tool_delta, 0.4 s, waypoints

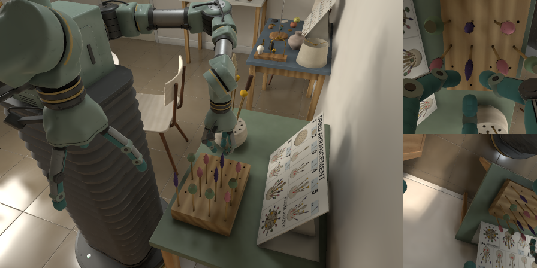R -204 364 329, 0 100 0, 45 0 89, 142, tips 0 -82 147, 71 41 147, -71 41 147. L 41 605 619, 2 100 -5, -99 1 -17, 25, tips 0 21 146, 18 -10 146, -18 -10 146. Base. Camera 862, -2 66 75, 100 4 0

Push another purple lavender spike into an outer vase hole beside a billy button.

R500500500 L496496543500500499497t500497500i498501500m502501500
